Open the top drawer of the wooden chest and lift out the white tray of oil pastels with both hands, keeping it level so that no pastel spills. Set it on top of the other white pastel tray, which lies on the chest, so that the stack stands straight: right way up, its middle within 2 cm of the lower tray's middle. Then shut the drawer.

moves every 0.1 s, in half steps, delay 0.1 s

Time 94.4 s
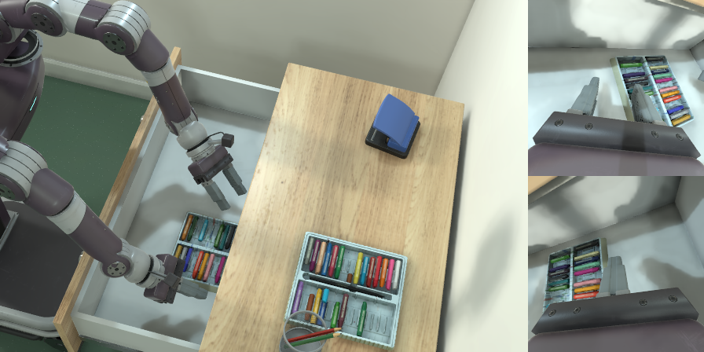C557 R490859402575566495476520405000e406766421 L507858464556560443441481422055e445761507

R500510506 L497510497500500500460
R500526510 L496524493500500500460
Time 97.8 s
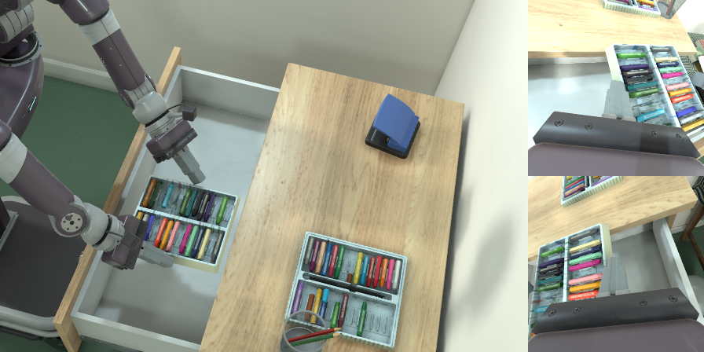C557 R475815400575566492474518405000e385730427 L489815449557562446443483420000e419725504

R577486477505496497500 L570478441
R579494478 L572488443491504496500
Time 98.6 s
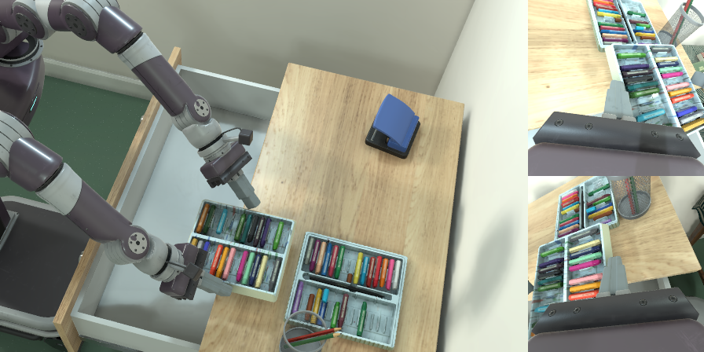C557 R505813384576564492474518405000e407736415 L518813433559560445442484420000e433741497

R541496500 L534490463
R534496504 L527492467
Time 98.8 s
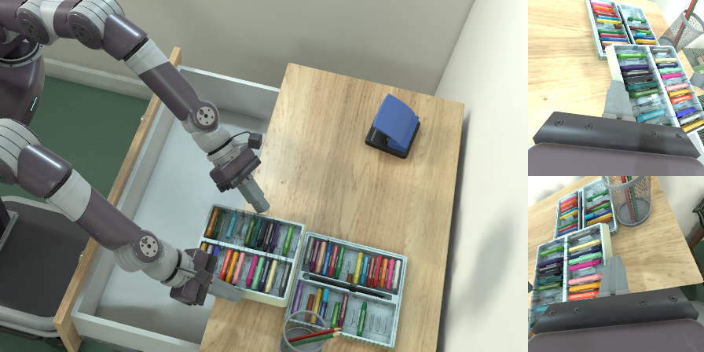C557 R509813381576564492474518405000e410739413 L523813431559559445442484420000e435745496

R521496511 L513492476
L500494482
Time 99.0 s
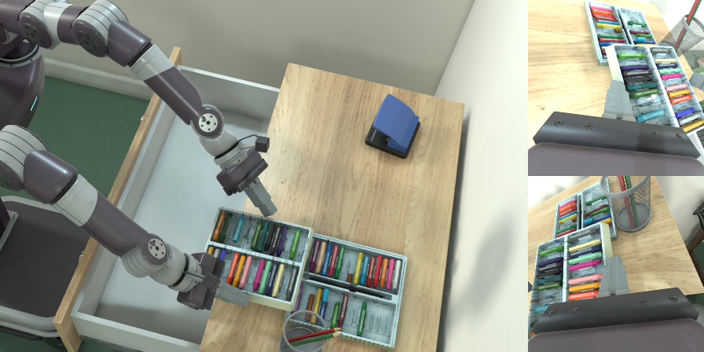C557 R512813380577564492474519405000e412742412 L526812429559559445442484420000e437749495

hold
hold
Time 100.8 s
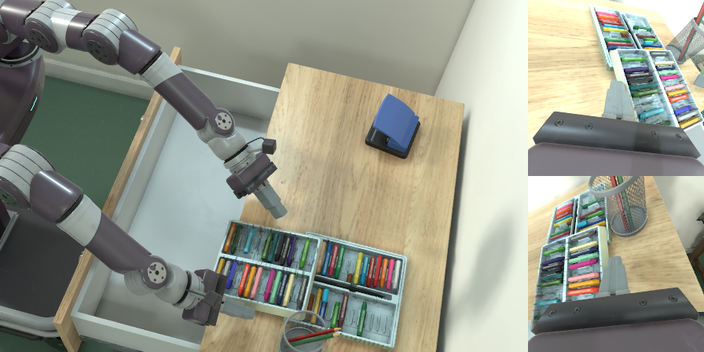C557 R514818375581559493478520405000e414750408 L531817432562553442440484421000e440756496

R438472540493500504500 L462470536504498509500
R438484557493500504500 L452476539508496515500
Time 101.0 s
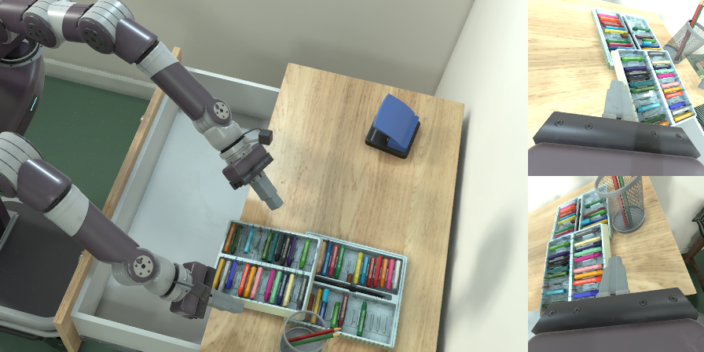C557 R508814378580559492477517404000e410744410 L528813436562554443441484421000e439750498

R438492567493502506500 L444482541509496520500
R437496571491502506500 L441486537510494524500
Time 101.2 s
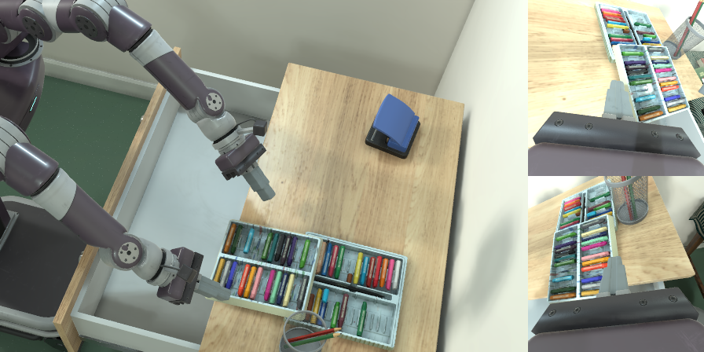C557 R501813384580560490477515404000e405739415 L523811439559559445443483420000e436744500

R438500575491500506500 L441490537512494524500
R445504576491500506500 L443490535512494522500
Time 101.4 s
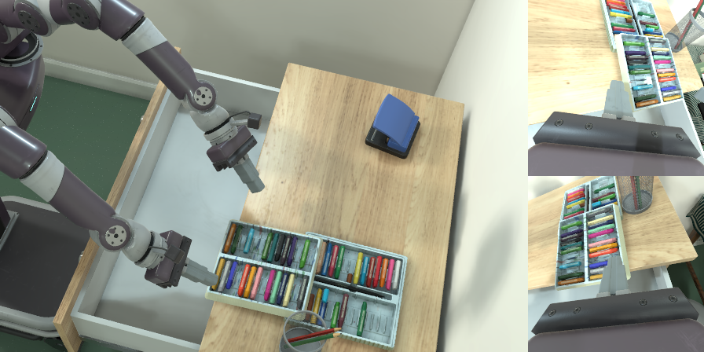C557 R495812392578561487476511404000e399736420 L517809443555566449446481418000e433738502

R457512575491502506500 L446492532509494520500
R478524569491502506500 L454492530509496518500
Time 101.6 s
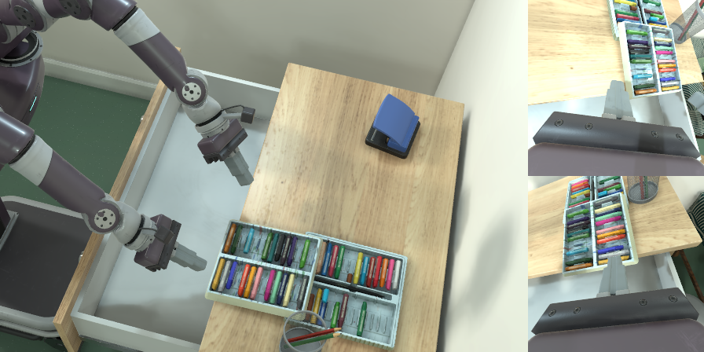C557 R489813400577562485475507403000e393736426 L512808446550572452449480416000e430733503

R498532560494502508500 L459494527509496518500
R510534549495500505500 L465494523508496517500
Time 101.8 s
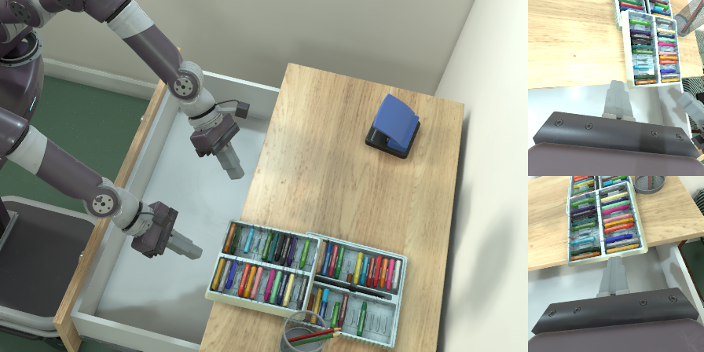C557 R488816407575563482474503403000e388740432 L507807449546576455452479415000e427729504

R512530538495500503500 L470494520507496513500
R505516521 L481496513506498507500
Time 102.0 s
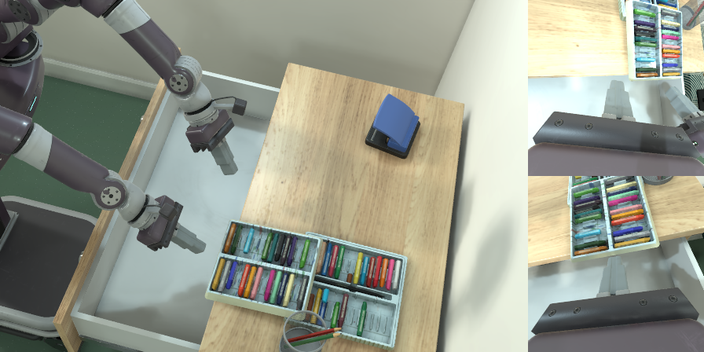C557 R490820411574564481474501403000e388745434 L504807451543580458454479414000e426727505

R498502509
hold
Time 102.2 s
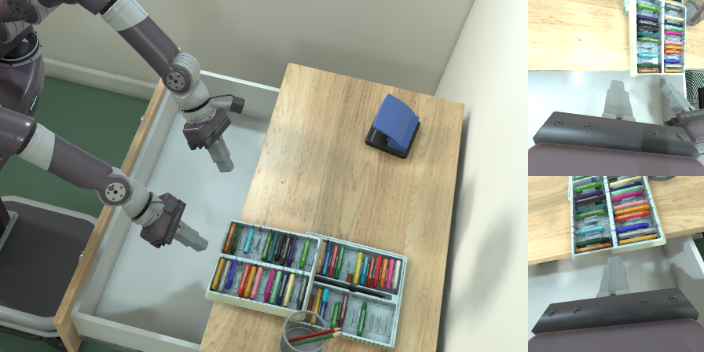C557 R490821413574565480474500404000e388749436 L502807452541581459455479413000e424726506

hold
R503508495500498500540 L480502517500500502540
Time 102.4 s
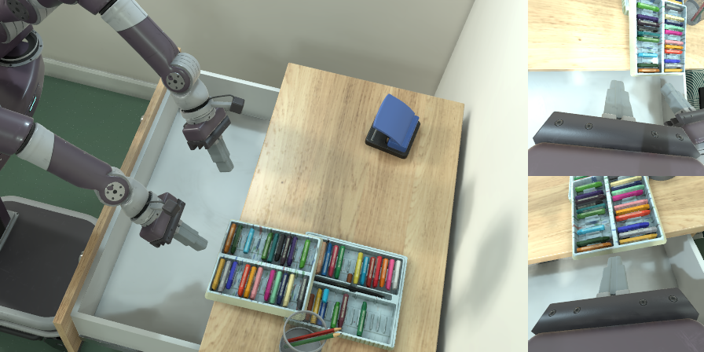C557 R490821413574564480474500403000e388749436 L502807452541581459455479413000e424726506

R510516491500498500540 L462504536501502504500
R518512491500500500540 L450506547501502504500
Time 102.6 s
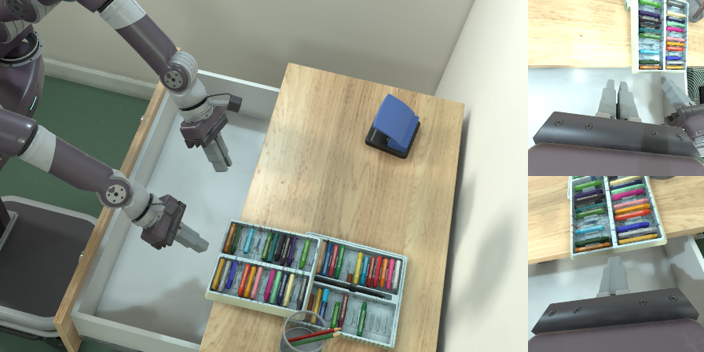C557 R491823412574565481475500403012e389749435 L499807454540582459455479413024e424725506

R525502494500500498533 L442510556501502506500
R531496492 L433512562501502506500
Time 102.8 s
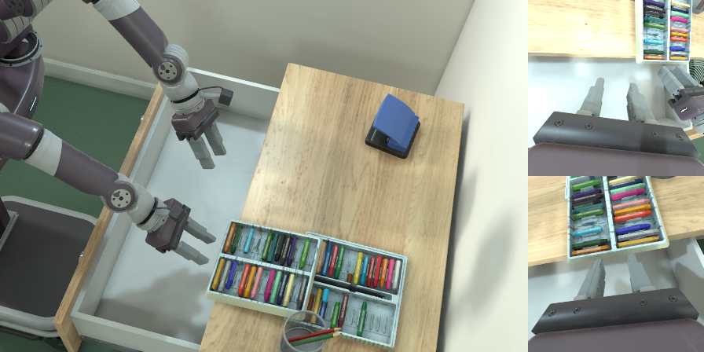C557 R493824411574565481475500403054e391750435 L494808460539583459455479413040e421721509

R537494491499500494500 L428512567501502506500
R543492489498500490500 L425514572502502508500
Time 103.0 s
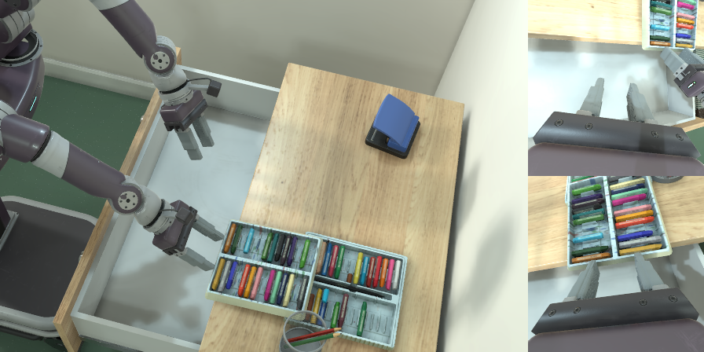C557 R497824410574564481475500403060e395751434 L487809466537583459454478414040e417717513

R547492488497500486500 L423514571502502508500
R552494487496500484500 L423516571504504507500
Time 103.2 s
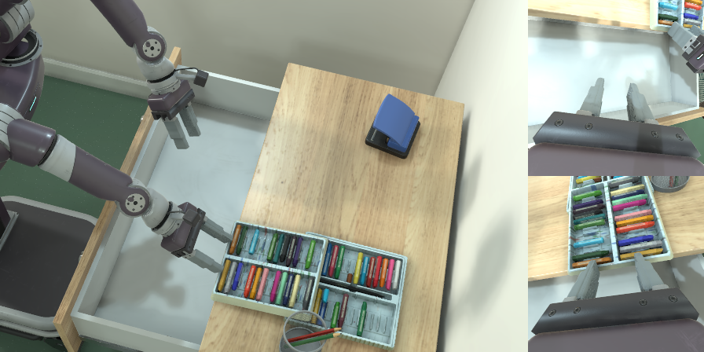C557 R502823409577561480475500403060e397754433 L479810474535584459454477414040e413714517

R554496487496502484500 L423518571504504507500
R557492488496502483500 L418518570502502510500
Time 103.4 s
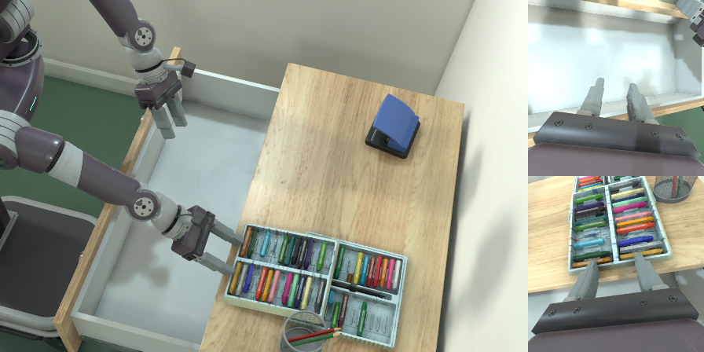C557 R509823408580556479475500403060e400759433 L471812481533585459454477414040e409711520

R555490488496500483500 L415518562503502512500
R552486487494500483500 L408520554505504513500
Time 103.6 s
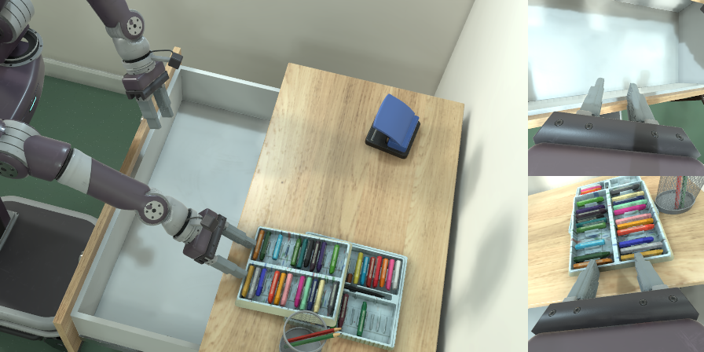C557 R515823406583551478474500403060e403766432 L462814488530586460454476415040e405709524

R552482485496500484500 L406524544506506515500
R549484488497502486500 L413530532504506516500
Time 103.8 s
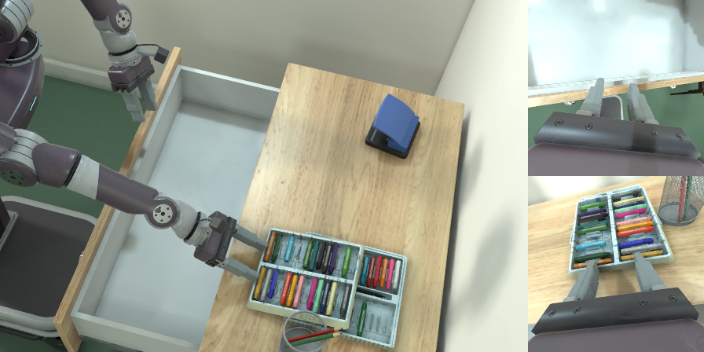C557 R521821405586546477474500403060e406771431 L452815494525588460454475415040e400707527

R545488489497502486500 L419534524503506514500
R539494490497502486500e530526495 L434548518505504511500e508514498
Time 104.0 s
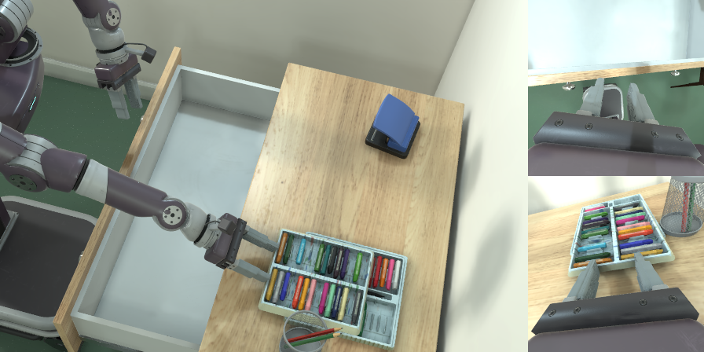C557 R527820403587543477474500403060e410774431 L443819497520590461453474416040e398707528

R535494491497500486500 L455570511502502508500
R541494492497500486500 L477580506501502504500
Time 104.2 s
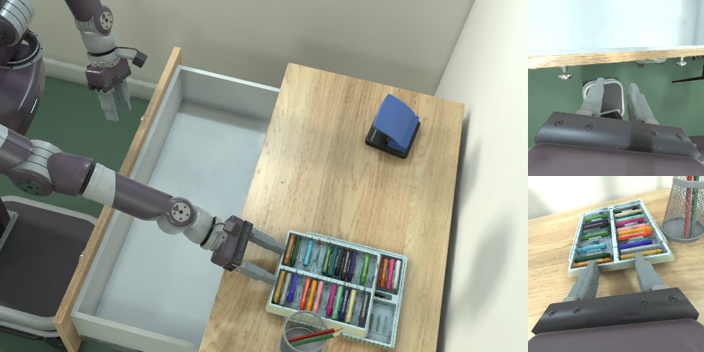C557 R530819402589539476473500404060e412777430 L437825498517591462453473416040e397709528

R537504493497500488500 L497578503
R527498493498500490500 L504564501
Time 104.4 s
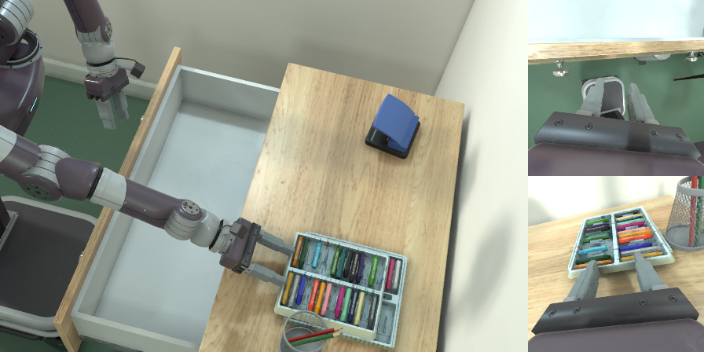C557 R535819401591535475474500404060e416780429 L436834499515591462453473416040e404714527

R519498495498500492500 L504554501500498498500
R512496497499500494500 L502536500499498496500
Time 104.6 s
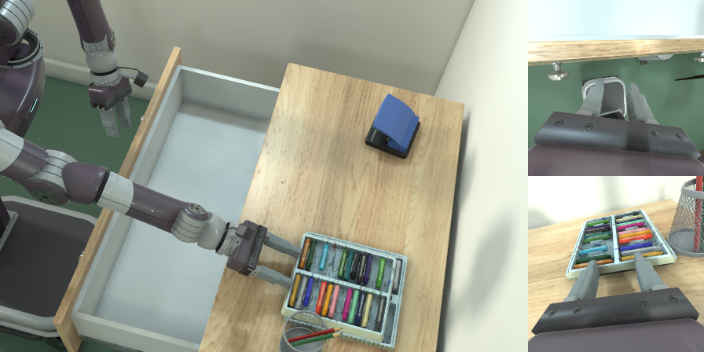C557 R538819401591532475474500404060e418783429 L437841499515591462453472416040e409719525

R504496499499500496500e508504498 L500514500
hold
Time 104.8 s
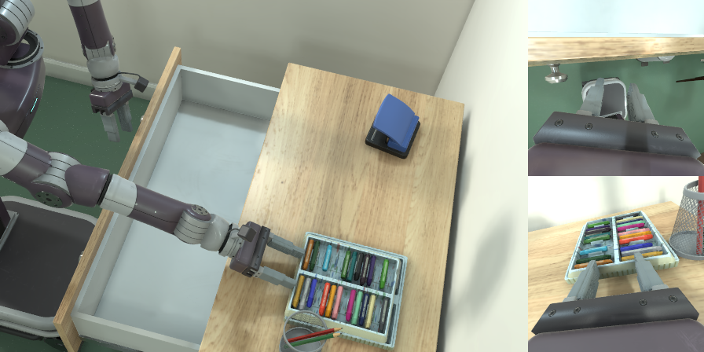C557 R539819400592530475473500404060e419785429 L437844499516591461453473416040e411724525

hold
hold
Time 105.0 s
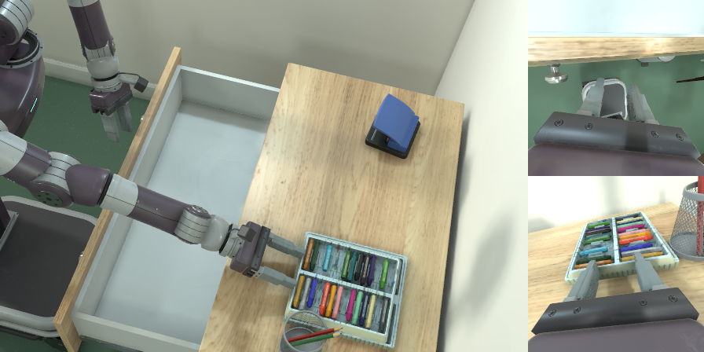C557 R539819400592530475474500404060e420785429 L437844499517591461453473416040e411724525

R479494505 L519500495501498496500
R457490511 L540500488498498492500
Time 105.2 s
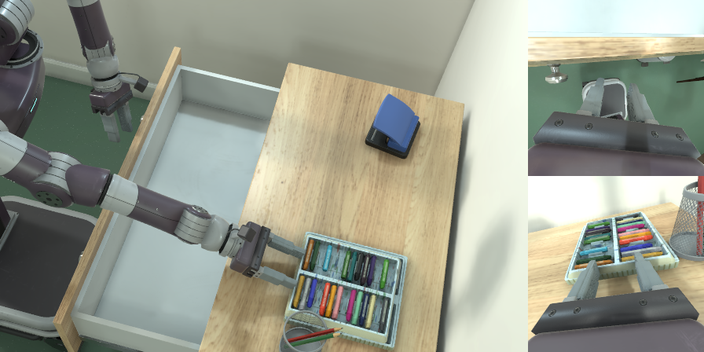C557 R539819400592530475474500404060e420785429 L438844498517591461453473416040e411724525

R445486512 L554500485498496490500
R439484511500500502500 L566498484497496488500
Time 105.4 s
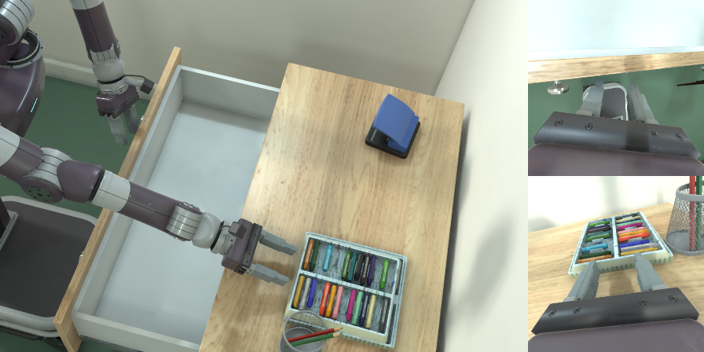C557 R534818402592529475474500404060e416782430 L443844497520590461453474416040e413725524

R430480509e447448509 L587498476496494484500
R430480507e442440508 L609498473495494481500
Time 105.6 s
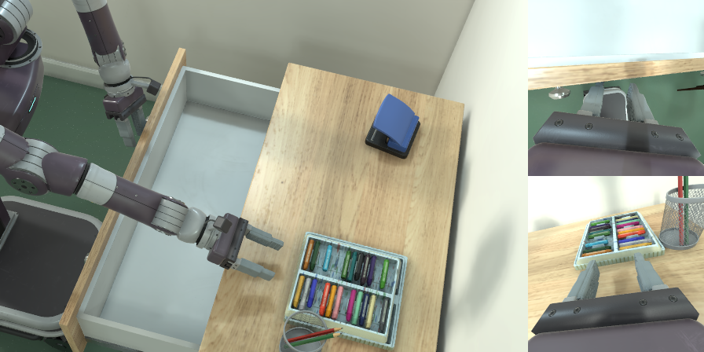C557 R526815403592529475474500404060e410778431 L449845495524589461454475415039e415727524

R431480503e442436508 L616498471495494479500e513514495
R435478502e446438505 L616498469495494479500e528534489
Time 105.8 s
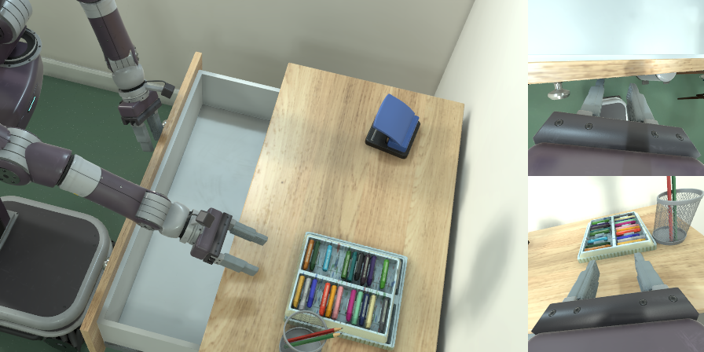C557 R518812404592529475474500404060e403772432 L461845492531586460454476414039e418730522

R438476501e450446506 L614498470495492479500
R447478503e454458505 L610498471497492478500
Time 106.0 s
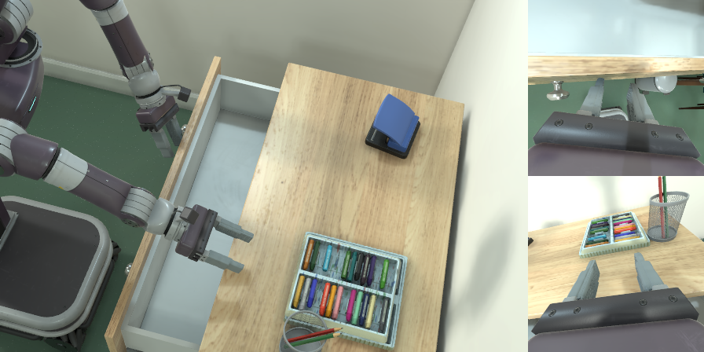C557 R511810405592529475474500404060e397765433 L473845489537583459455478414040e422733521

R455484503500502502500e462464505 L610498471497492478500
R465486500 L611496473495494481500
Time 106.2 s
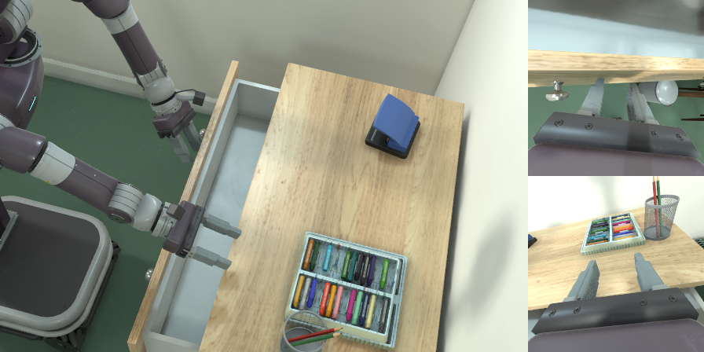C557 R505807405592530475474500404060e392761433 L484846486545580459456480413040e425738519

R482494500 L611496473495494481500
L609496473495494481500
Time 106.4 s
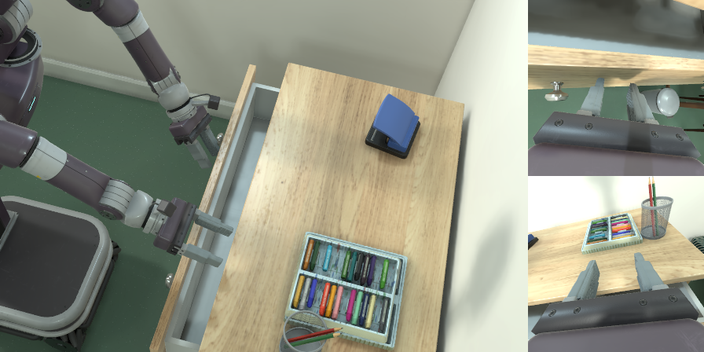C557 R501806405592530474473500404060e389757434 L496846483550576458456481412039e429743518

L591496477498494482500
R500500500 L574494482498494484500
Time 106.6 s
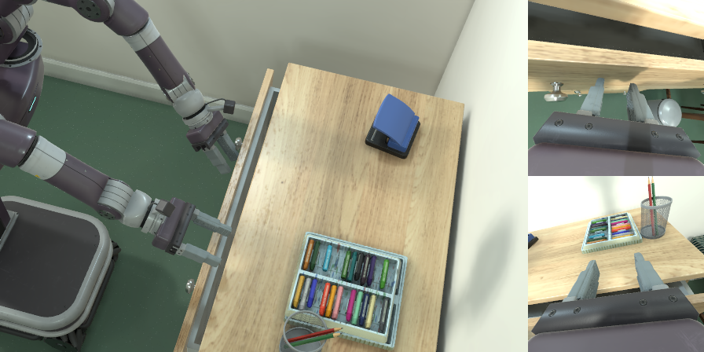C557 R501806405592530474473500404060e389756434 L507846480556572459457482411040e433748517

L554494487497496488500
L543494489498498490500
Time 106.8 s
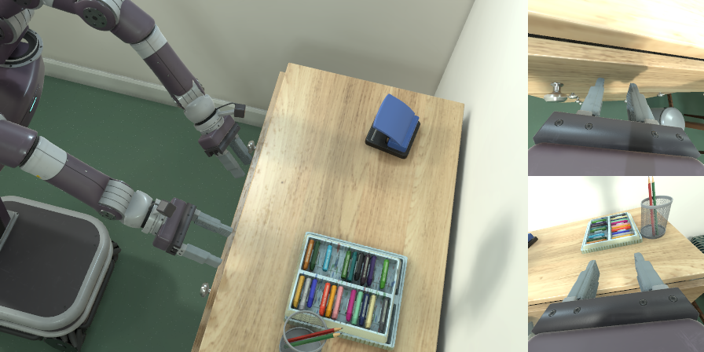C557 R502806405592530474473500404060e389756434 L514846479560569459458483411040e436752515

L535494491498498492500
L527494493498498492500
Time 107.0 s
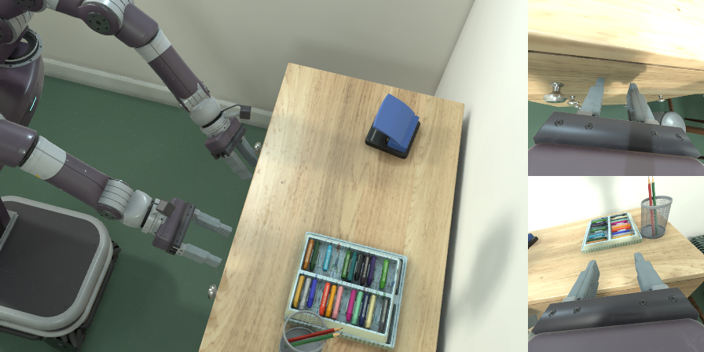C557 R501806405592530474473500404060e389756434 L518846478562567459459484410040e437755515

L516494496
L504492499
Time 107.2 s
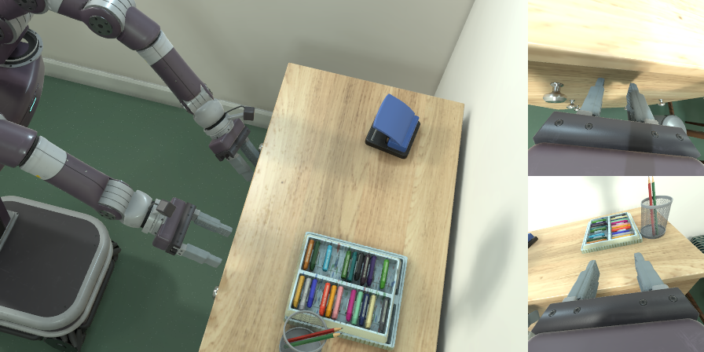C557 R502806405592530474473500404060e389756434 L520846477563566460460484410039e438757514

L483490504502504501500
L457488511504506509500
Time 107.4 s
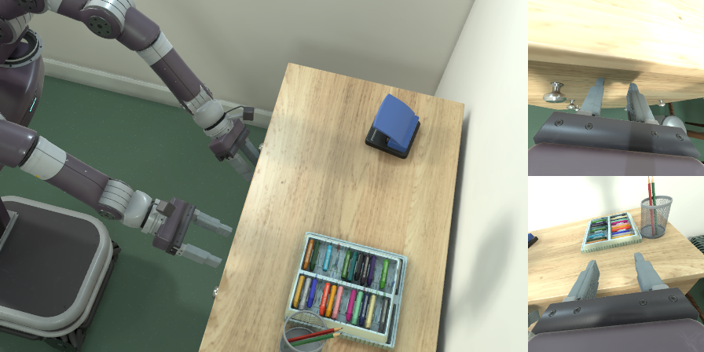C557 R502806405592530474473500404060e389756434 L520846477563566460459484410040e438757514

L431494519504506516500
L423492521504508517500
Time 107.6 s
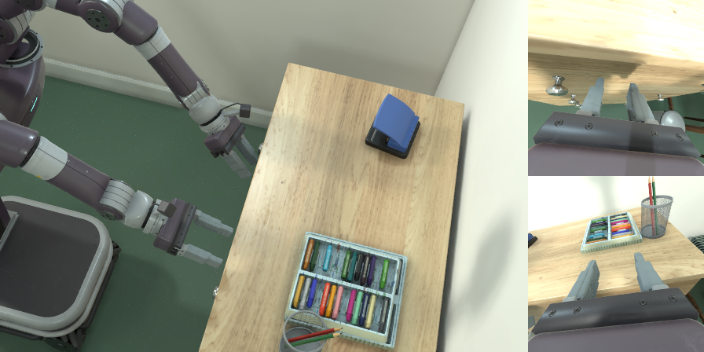C557 R502807405592530474473500404060e389756434 L515845478559569459458483411040e436753515

L423494521504508517500
L427496520504506517500
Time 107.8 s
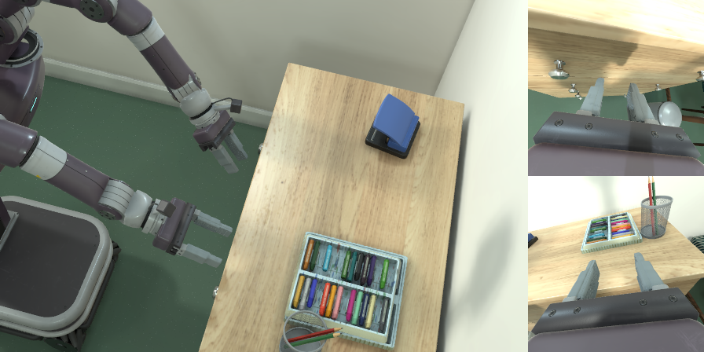C557 R501806405592530474473500404060e389756434 L507843480554573459457482412040e434747516

L432498517504506517500
L442498514504506516500
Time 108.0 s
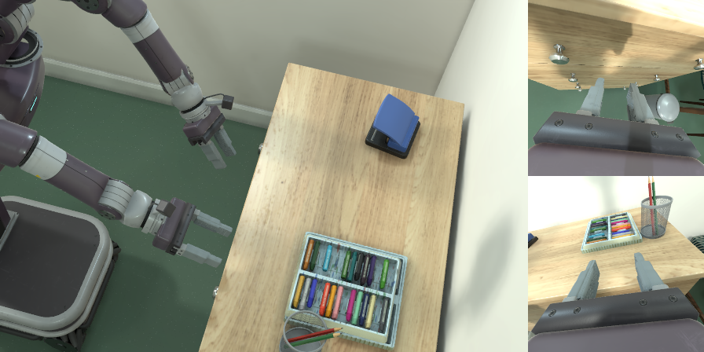C557 R502806405592530474473500404060e389756434 L500843482549577459456481412040e432743517

L461500510
hold
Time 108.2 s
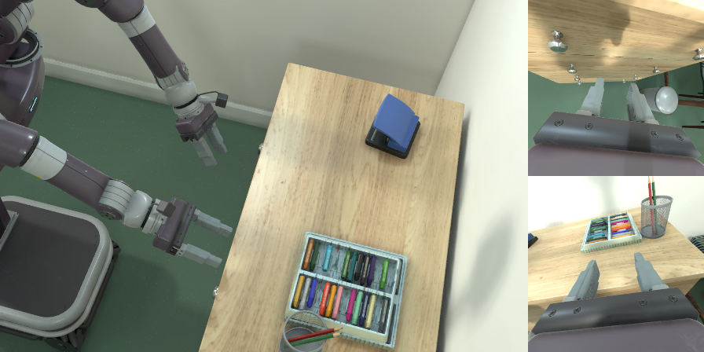C557 R502806405592530474473500404060e389756434 L495842484545579459455480413040e431739518

hold
hold
